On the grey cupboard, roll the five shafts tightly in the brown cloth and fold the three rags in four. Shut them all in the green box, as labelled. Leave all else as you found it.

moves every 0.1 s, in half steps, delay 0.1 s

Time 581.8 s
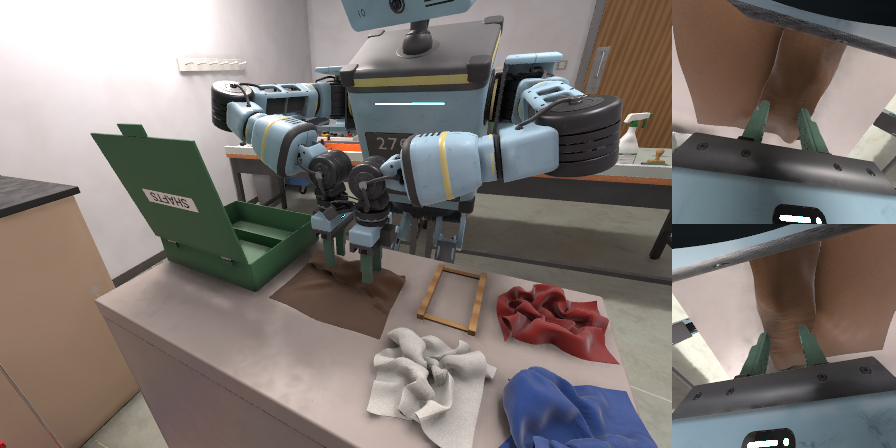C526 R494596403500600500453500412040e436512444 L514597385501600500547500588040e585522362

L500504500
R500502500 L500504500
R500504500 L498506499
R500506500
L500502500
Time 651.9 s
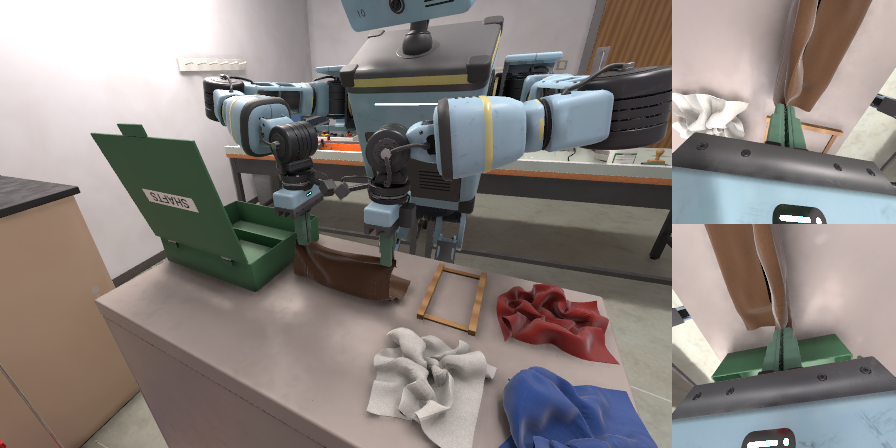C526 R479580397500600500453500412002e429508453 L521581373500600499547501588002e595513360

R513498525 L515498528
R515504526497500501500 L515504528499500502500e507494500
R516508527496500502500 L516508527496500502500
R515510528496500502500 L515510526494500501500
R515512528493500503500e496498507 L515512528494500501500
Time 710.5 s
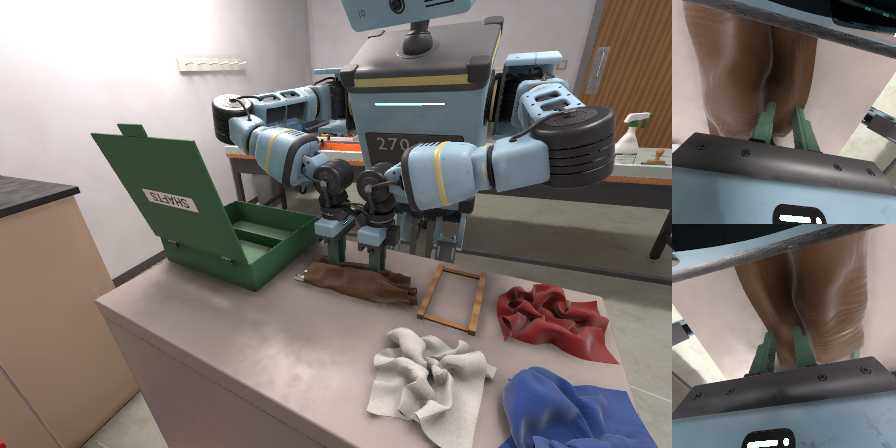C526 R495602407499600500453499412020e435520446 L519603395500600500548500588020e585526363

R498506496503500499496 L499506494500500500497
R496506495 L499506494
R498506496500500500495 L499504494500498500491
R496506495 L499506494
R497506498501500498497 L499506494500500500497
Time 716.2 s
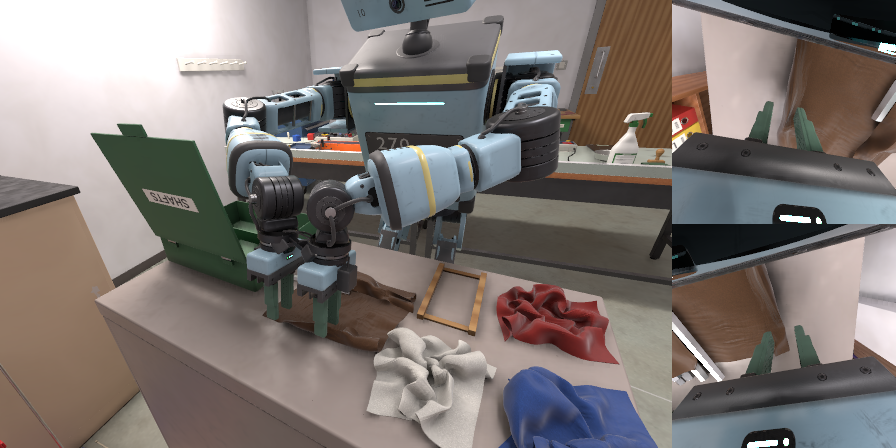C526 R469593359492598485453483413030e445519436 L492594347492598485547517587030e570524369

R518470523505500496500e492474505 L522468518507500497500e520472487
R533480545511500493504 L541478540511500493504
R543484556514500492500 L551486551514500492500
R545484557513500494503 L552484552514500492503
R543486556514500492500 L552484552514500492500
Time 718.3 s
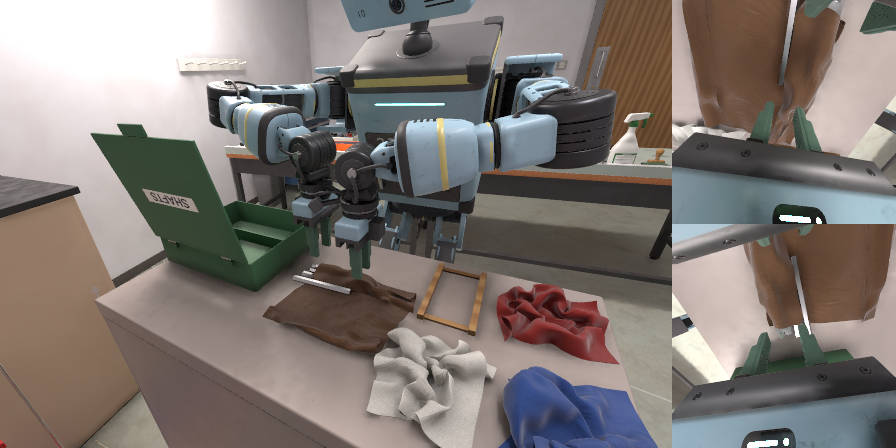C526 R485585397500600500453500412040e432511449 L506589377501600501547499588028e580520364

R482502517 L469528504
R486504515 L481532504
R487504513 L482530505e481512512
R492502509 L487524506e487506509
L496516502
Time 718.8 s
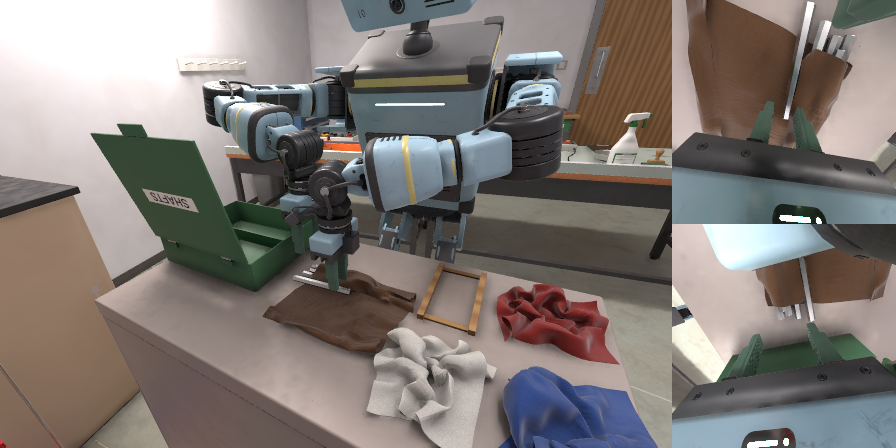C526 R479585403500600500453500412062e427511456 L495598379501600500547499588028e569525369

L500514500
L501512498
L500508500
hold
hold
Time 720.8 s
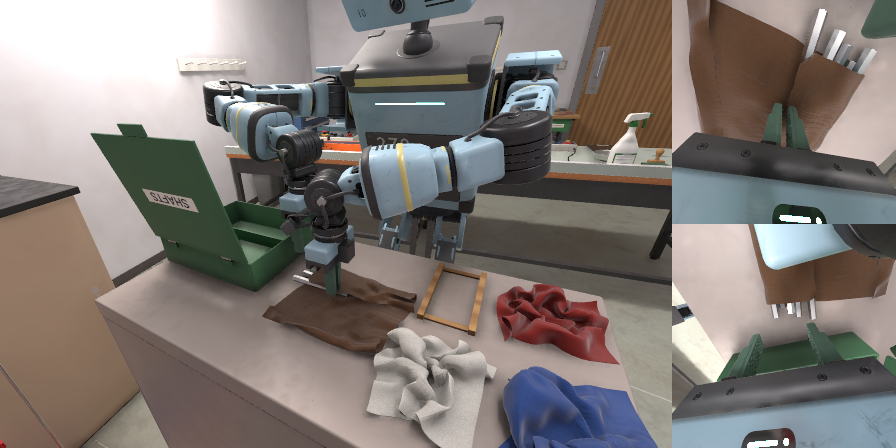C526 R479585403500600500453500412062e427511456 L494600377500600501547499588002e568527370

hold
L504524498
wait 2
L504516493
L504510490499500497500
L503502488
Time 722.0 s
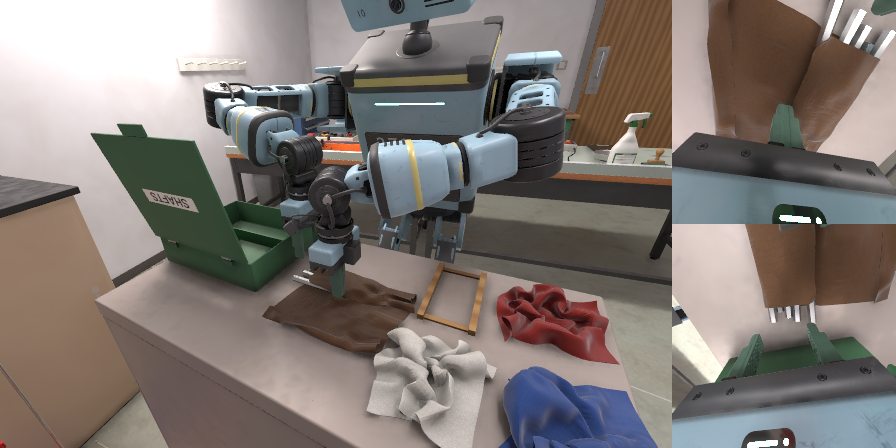C526 R480589401500600500453500412062e429513454 L498596368500600500547500588000e573525367

R506530487 L525484457
R505528489 L523486460e522484488
R504516493 L516492475
hold
R500500500
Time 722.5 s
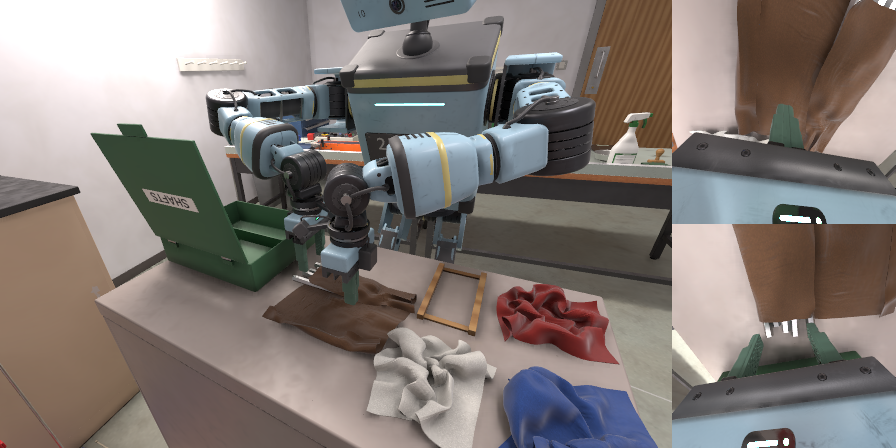C526 R481594398500600500453500412062e430516451 L503593360500600500547500588000e578522365

hold
hold
hold
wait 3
R488504497500504500495 L500502500
R478508493500508500490
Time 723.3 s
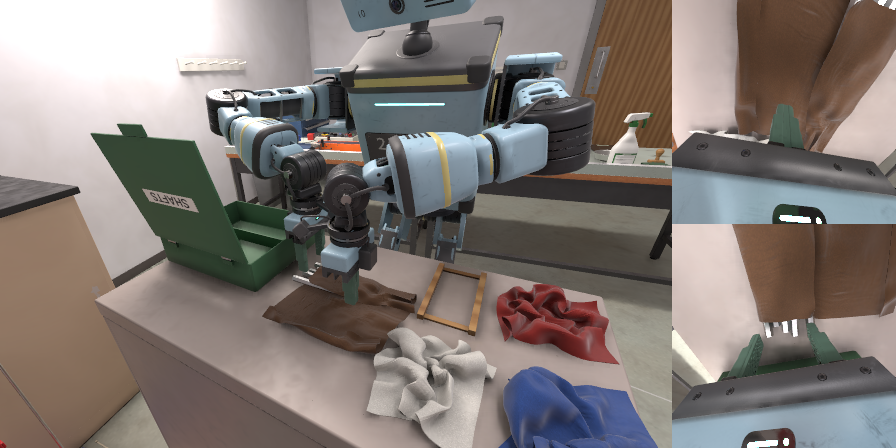C526 R481594398500600500453500412062e430516451 L503593360500600500547500588000e578522365

R475508491500510500500
R475508491498510499495
R475508491498508499500
R477510492500508500500
R483516494
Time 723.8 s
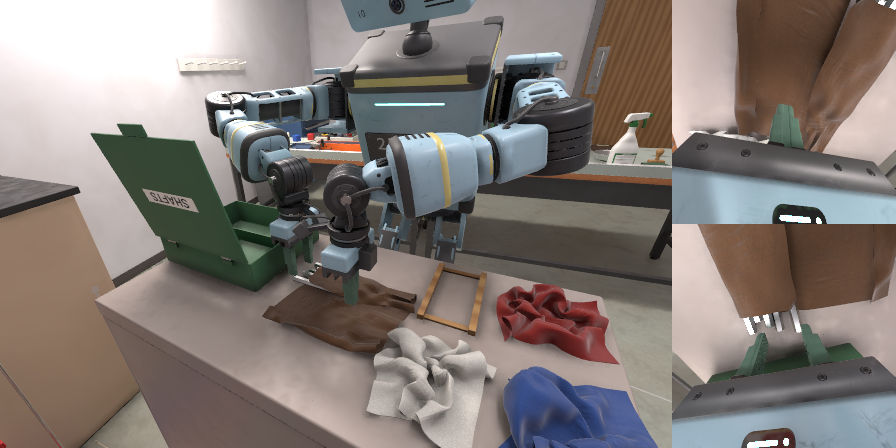C526 R473597396500600500445500417047e429518454 L503594360500600500547500588000e578522365

R492520495
R497514498
R500504500
hold
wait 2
R500504500
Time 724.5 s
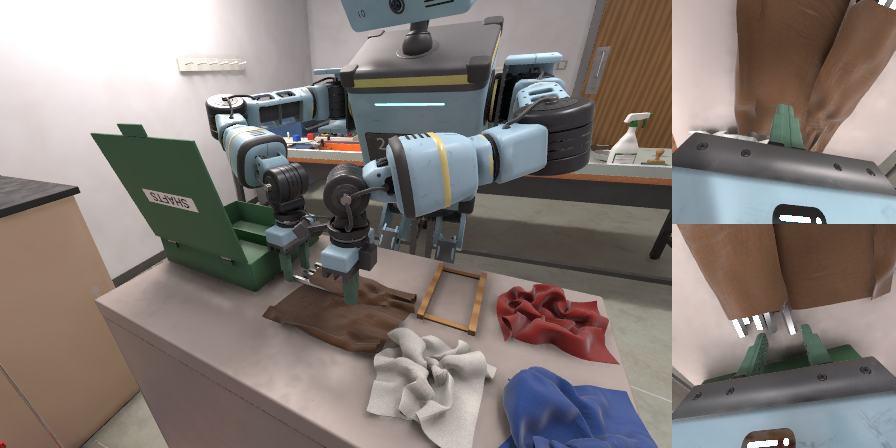C526 R472600395500600500444500417047e429520454 L503594360500600500547500588000e578522365

R500506500
R501508498e503498495
R501508498500502500500
R504504498
R509502496
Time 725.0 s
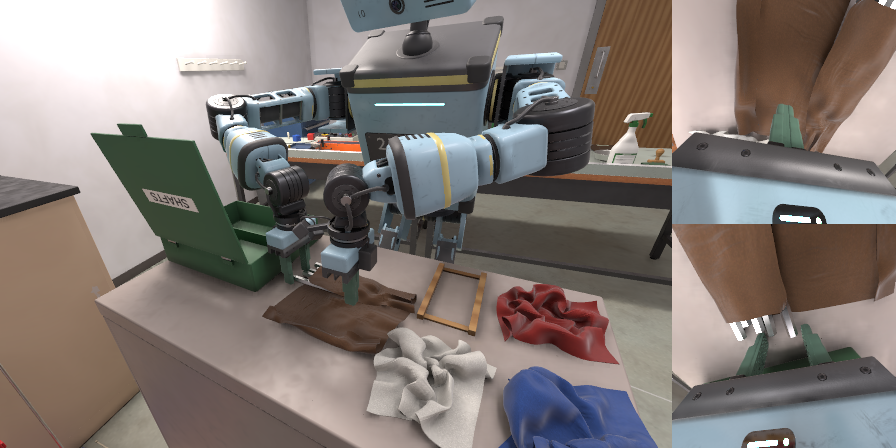C526 R473601395500600500444500417047e429520453 L503594360501600500547500588000e578522365

R510500495
R509500494
R509500494
R511500493
R511500493
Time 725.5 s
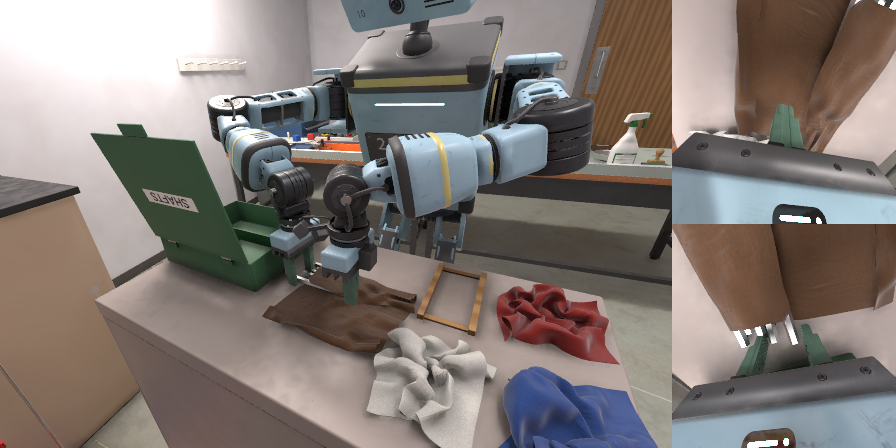C526 R475601393500600500444500417047e431520450 L503594360501600500547500588000e578522365

R510500492
R509500494
R508500495
hold
hold
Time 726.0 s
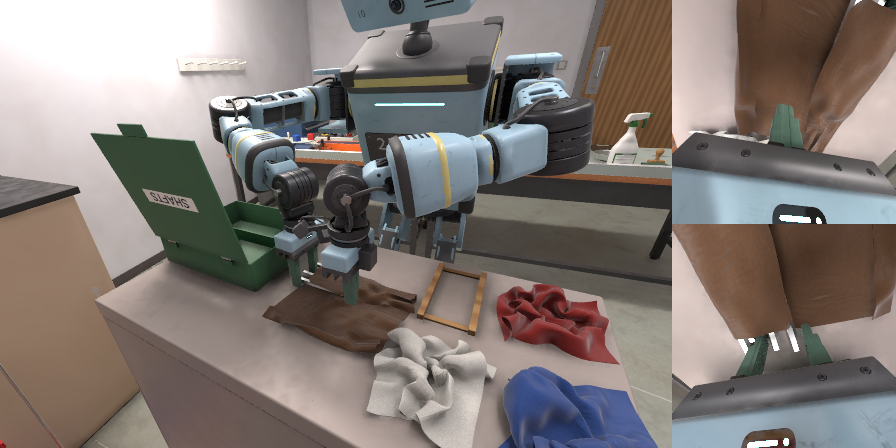C526 R477601392500600500444500417047e432521449 L503594360500600500547500588000e578522365

hold
R502500501500500500495
R503500502500500500490
R502500504
R502500504500500500494
R502500504
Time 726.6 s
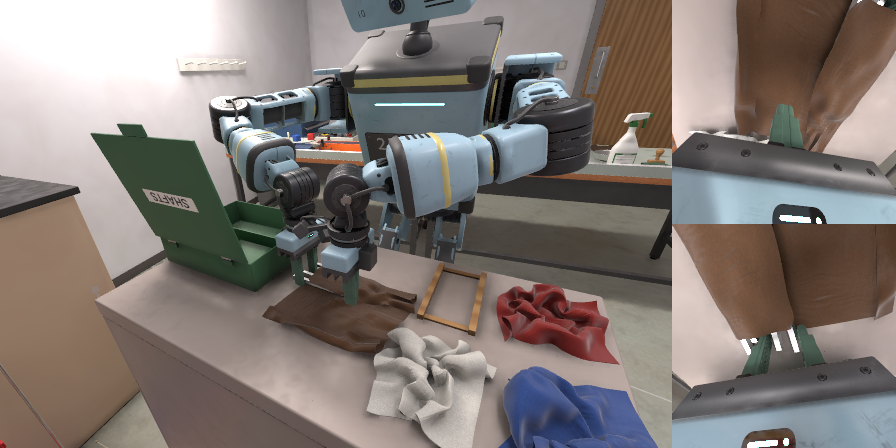C526 R478601392500600500444500417031e432521449 L503594360500600500547500588000e578522365

R502500504500500500495
hold
R502500504500498500494
R502500504
R502500504
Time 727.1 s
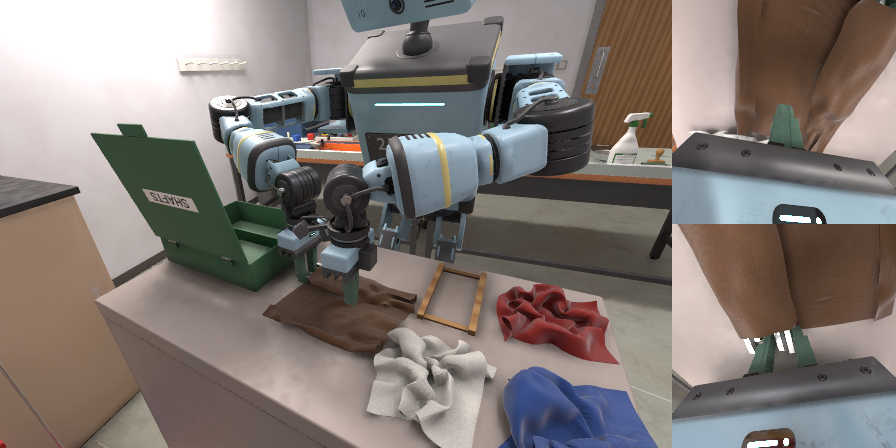C526 R478601393500600500444500417025e432520449 L503594360500600500547500588000e578522365

hold
R501502503503500499489
hold
R500502500500500500500
hold
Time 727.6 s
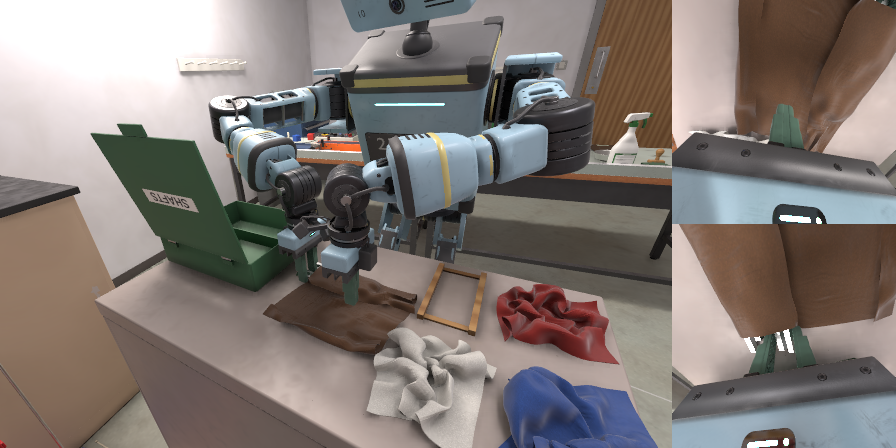C526 R479601394500600500444500417024e432520449 L503594360500600500547500588000e578522365

hold
hold
hold
hold
hold
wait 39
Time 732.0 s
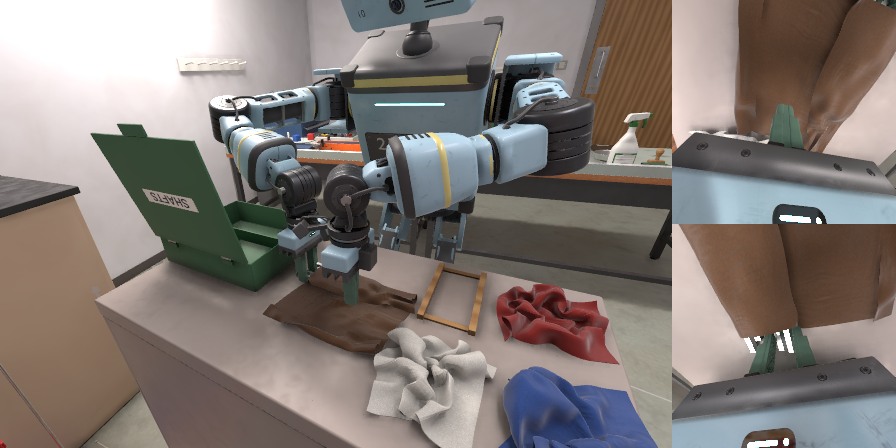C526 R478601393500600500444500417024e432520449 L503594360500600500547500588000e578522365

hold
hold
hold
hold
hold
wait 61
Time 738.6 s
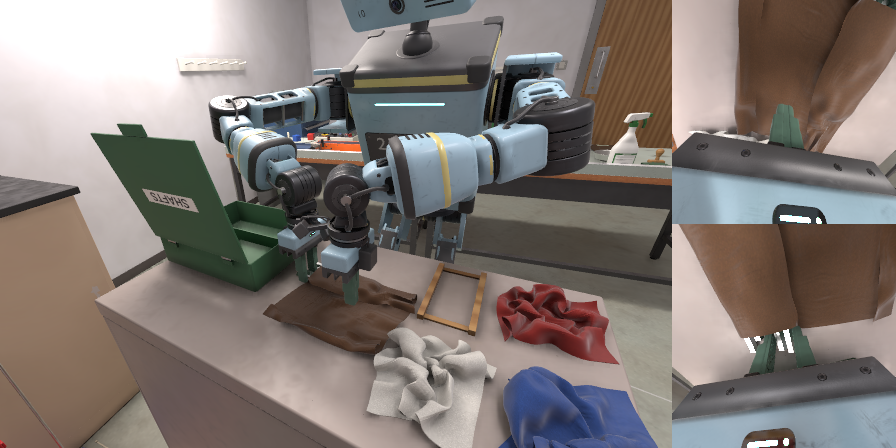C526 R478601393500600500444500417024e432520449 L503594360500600500547500588000e578522365

hold
hold
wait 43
R502504504
R505502508500498500500
R506502509
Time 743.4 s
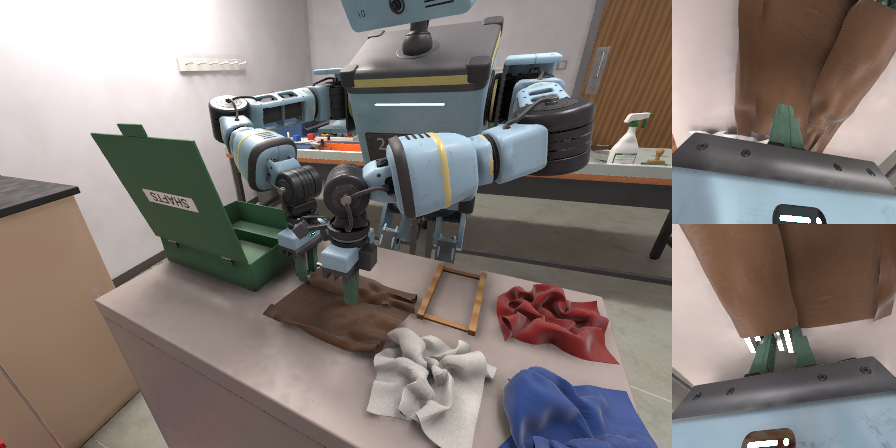C526 R479601394500600500444500417024e432520449 L503594360500600500547500588000e578522365

R506502509501496498500
R505502510
R505502510
R506502509500498500500
R505502508
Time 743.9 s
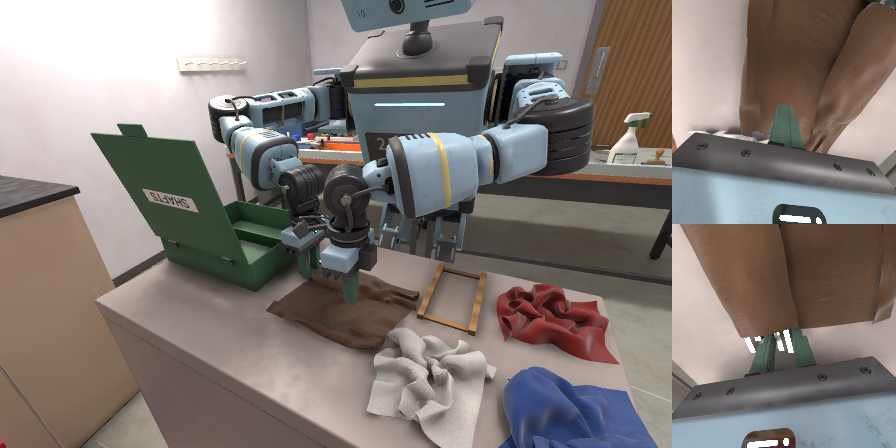C526 R480601396500600500446500416024e431520450 L503594360500600500547500588000e578522365

R504498505498498496500
R502494501497498493500
R501488498497498493500e496492507
R499484497e498488503
R498482499e498488503
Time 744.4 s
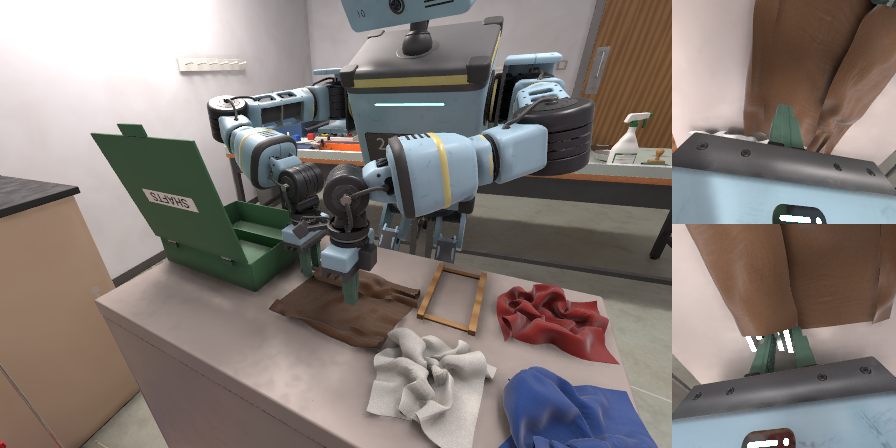C526 R481600397503600499447501415024e430520451 L503594360501600500547500588000e578522365

R500484500
hold
R500496500
hold
hold
hold
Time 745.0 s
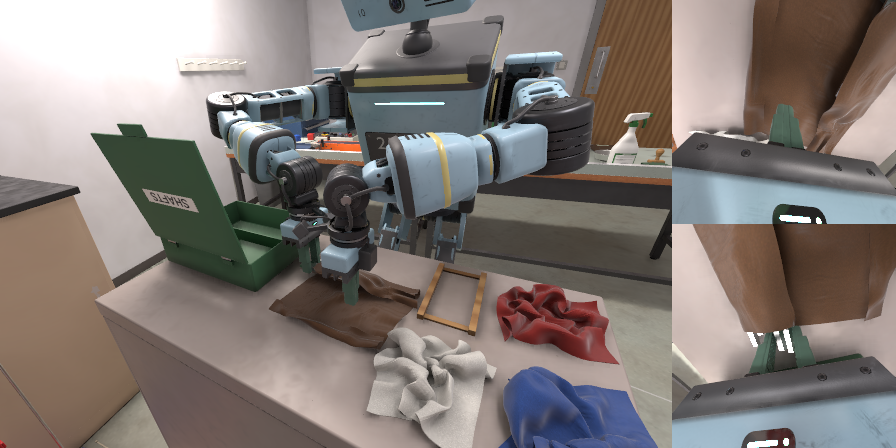C526 R481597397503600499447500415024e430518452 L503594360501600500547500588000e578522365

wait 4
R504498505
R507498511
R508496514
R508496514500502500500
R509498513
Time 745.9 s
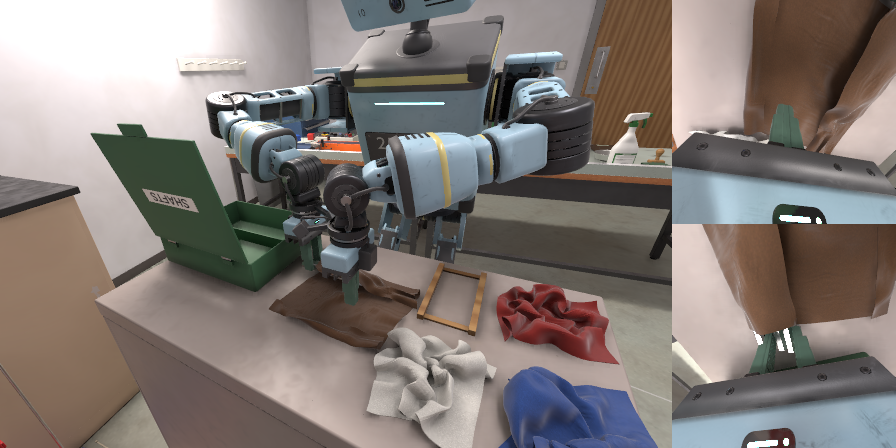C526 R482597400503600499447500415024e429518453 L503594360500600500547500588000e578522365

R509500513
R508500514
R508498514
R508498514
R509498513
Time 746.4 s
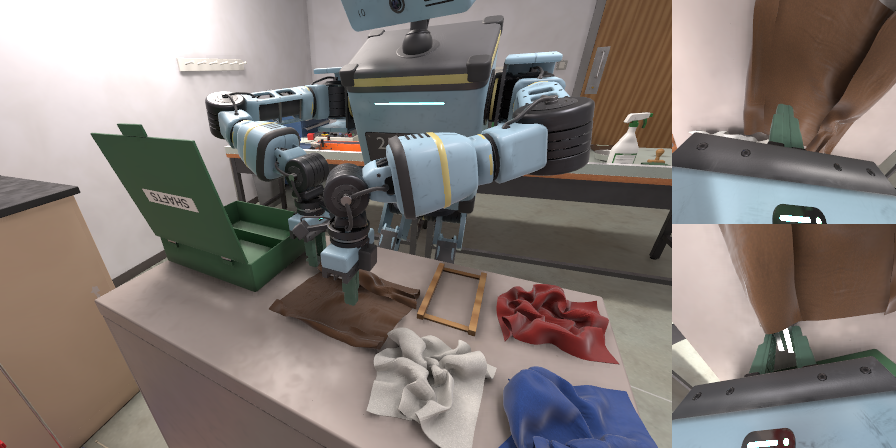C526 R484597403503600499446500416024e429518453 L503594360501600500547500588000e578522365

R505500508
R501502503502500501500
R500504500
R501504498501500503500
R500502500501500503500
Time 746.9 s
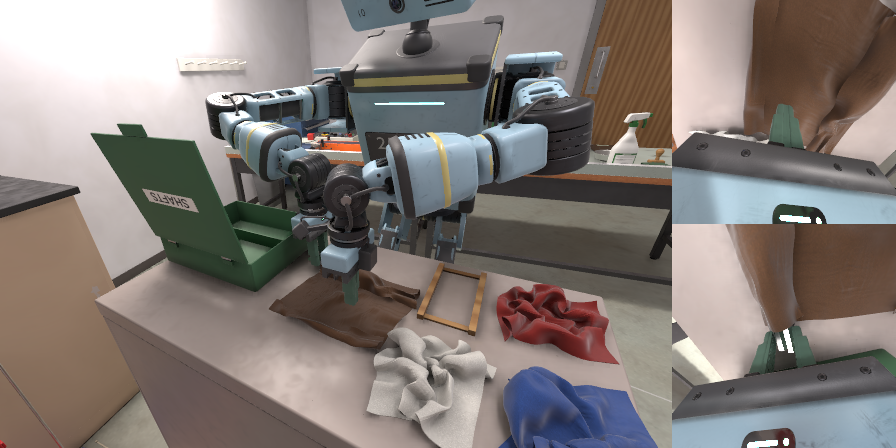C526 R485598404501600500446500416024e429518453 L503594360501600500547500588000e578522365

R500502500
hold
R502500501500500500500
hold
hold
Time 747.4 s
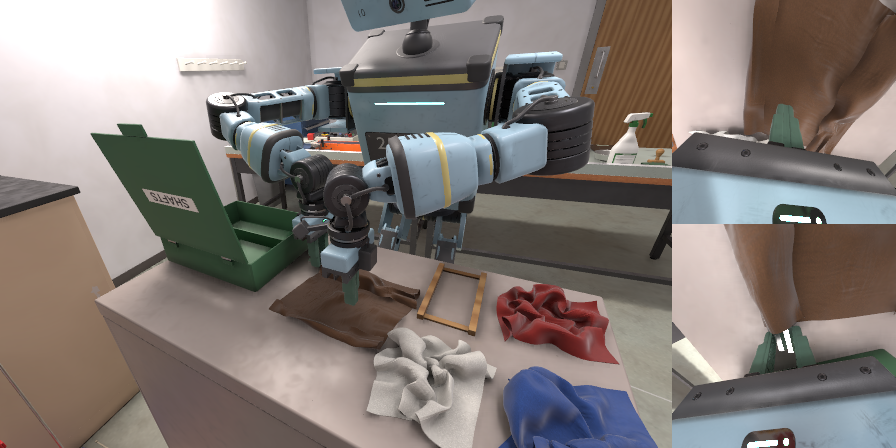C526 R485598404500600500446500416024e430518452 L503594360501600500547500588000e578522365

hold
hold
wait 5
R498500499500498500500
hold
hold
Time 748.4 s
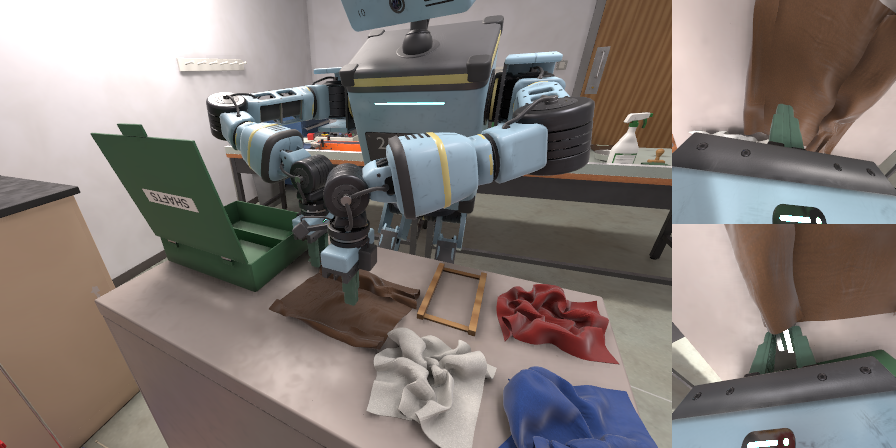C526 R485598404500600500447500415024e430519452 L503594360501600500547500588000e578522365

hold
R502500501500500500510
R502500501500500500504
hold
hold
hold
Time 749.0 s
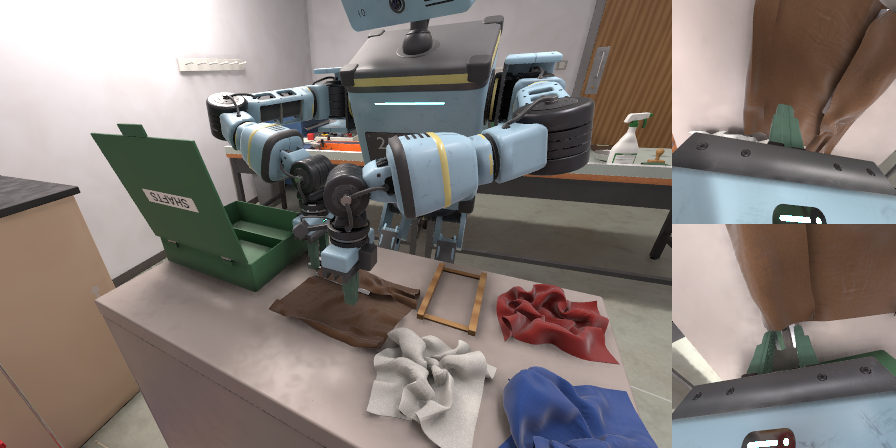C526 R485598404500600500447500415028e430519452 L503594360500600500547500588000e578522365

R500500500500500500504
hold
R499500502500502500503
R492496505
R485494509
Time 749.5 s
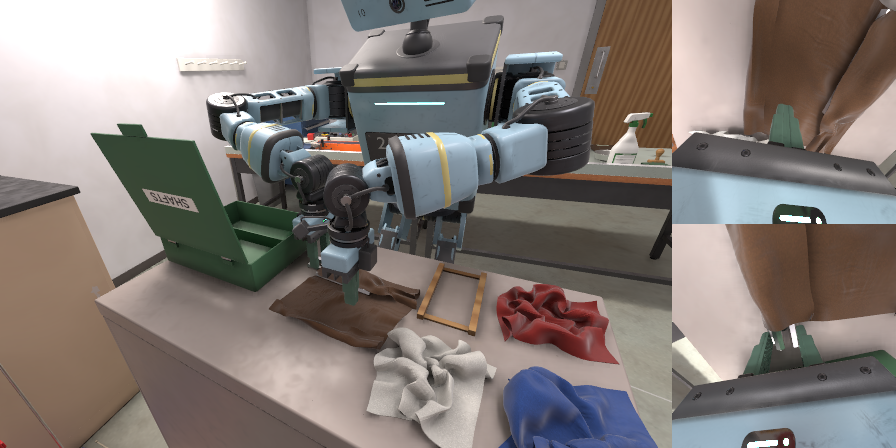C526 R485598404500600500447500415034e430519452 L503594360500600500547500588000e578522365

R477496514
R471500520e484492525
R467500522e481490530
R468500520500500500493
R480502513
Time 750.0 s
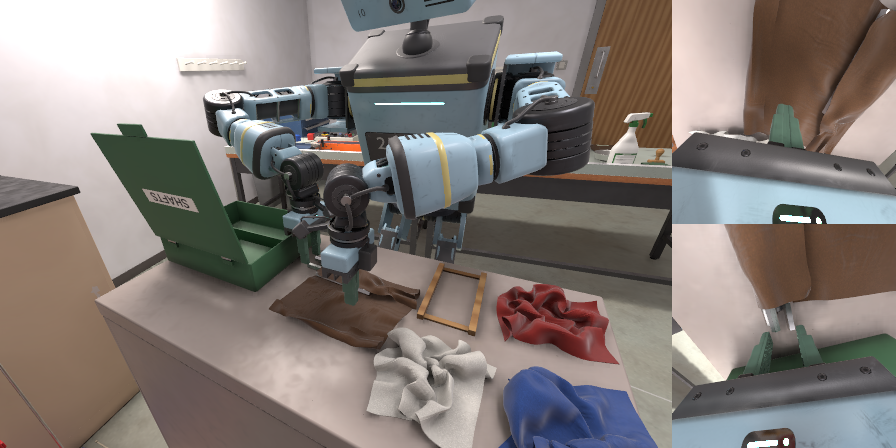C526 R477598409500600500446500416034e425517460 L503594360501600500547500588000e578522365

R492506505500500500492
R498508499 L500500500
R498508499502500501494
R500508500
R500508500500500500494
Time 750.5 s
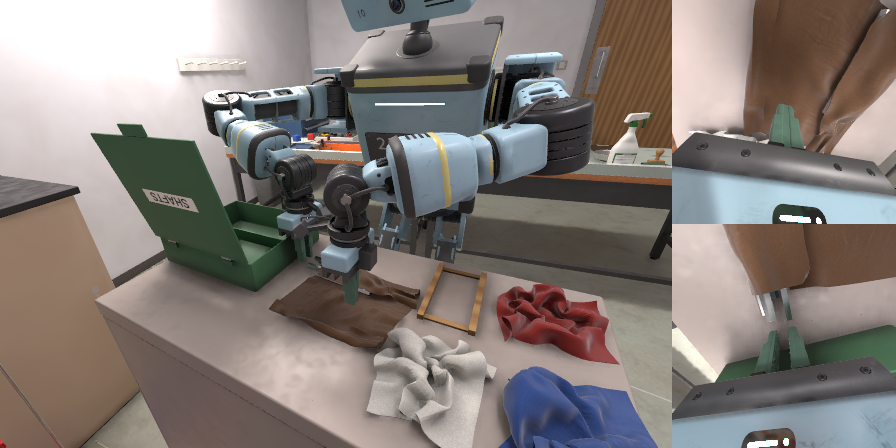C526 R475599410500600501447500416014e424518461 L503594360500600500547500588000e578522365

R499508502
R499508502
hold
hold
R500500500
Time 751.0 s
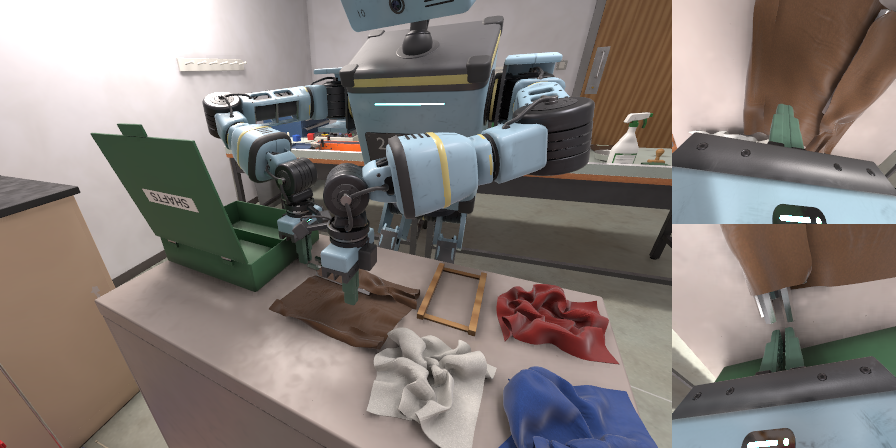C526 R475601410500600500446500416006e424519461 L503594360500600500547500588000e578522365

hold
R500498500500500500512
R501488498
R502478494500498500519
R502472494
R503474492499500502515
R507482488
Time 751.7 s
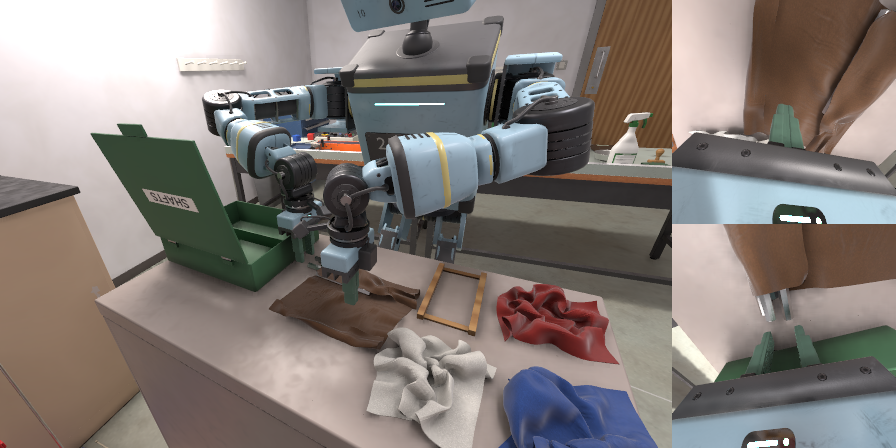C526 R476596409500600500447500415037e424516461 L503594360500600500547500588000e578522365

R515492484500500500516
R519496481
R521496482500500500516
R519496481e515496476
R516496482e513492480
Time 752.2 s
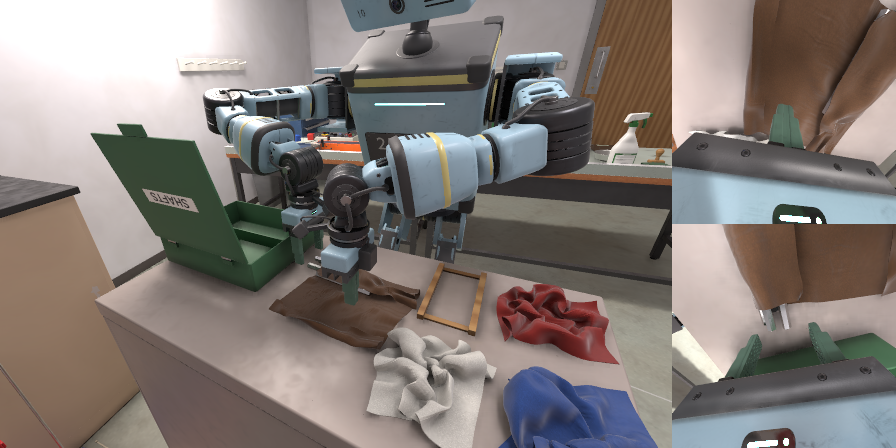C526 R480594405499600500447500415075e428516455 L503594360501600500547500588000e578522365

R509496489
hold
R500500500
hold
L501500506500500500528
L506498525501504506500
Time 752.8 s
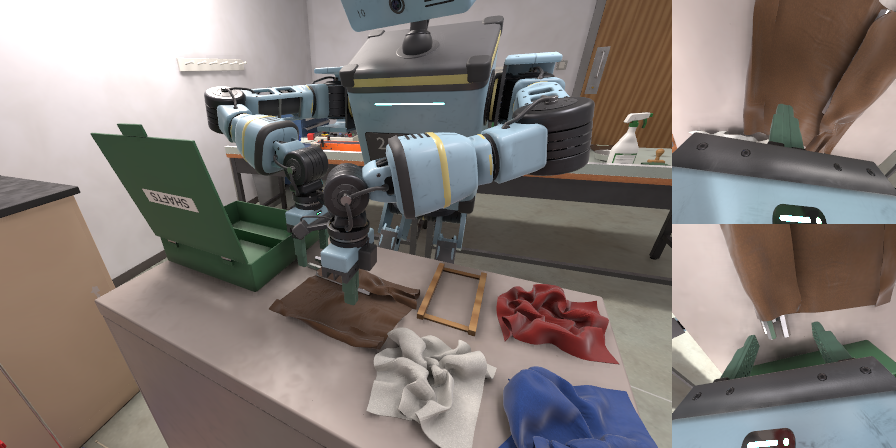C526 R482593403499600500447500415075e429515453 L503594360501600500547500588000e577522365

L509498546505506510540
L510498559509508513535
L510496559510508514540
L510496559508508514534
L511498557507508511525
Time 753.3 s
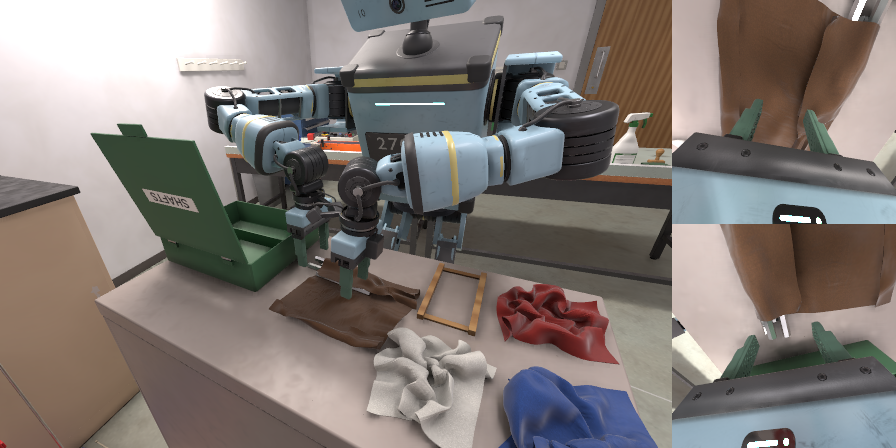C526 R482593403500600500447500415075e429515453 L505593374490599506552500585072e587524362

L511502550505504508500
L512508538503500502504e508500498
L510510532
L510510530
L507522519
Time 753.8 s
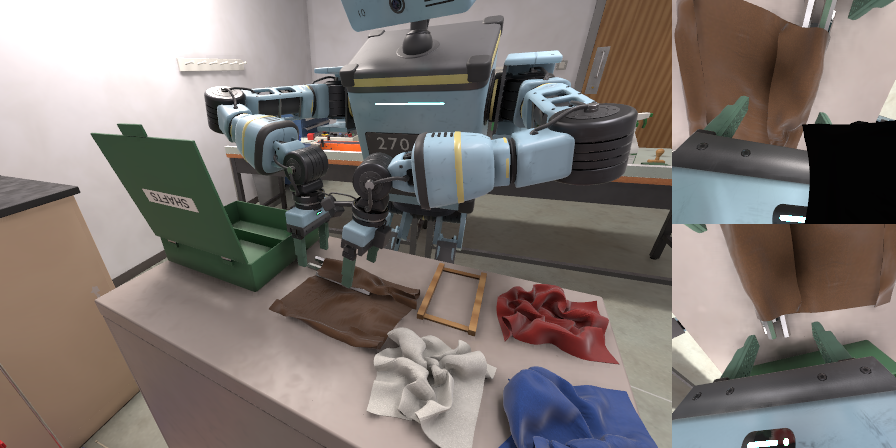C526 R482593403499600500447500415075e429515453 L508594385486599509554500584094e589525362

L503528507
L500520500
L500508500
hold
hold
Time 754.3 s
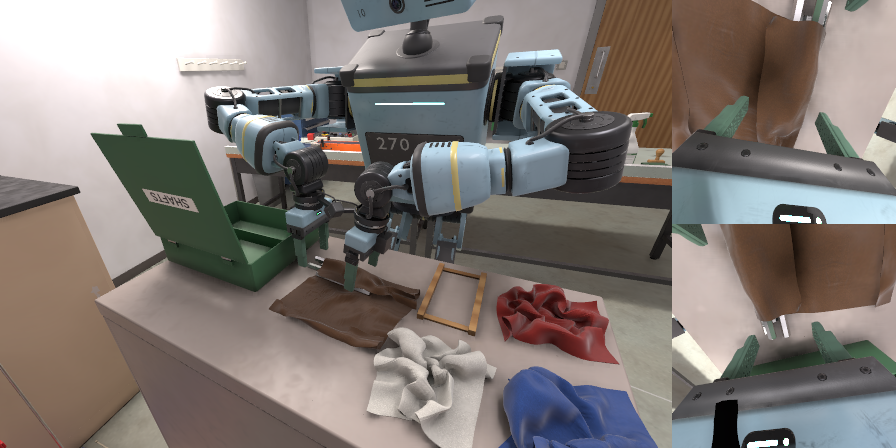C526 R482594403499600500447500415075e429515453 L509599387486599509554500584094e589528362

hold
hold
L498498499
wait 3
L501502498
L501506498
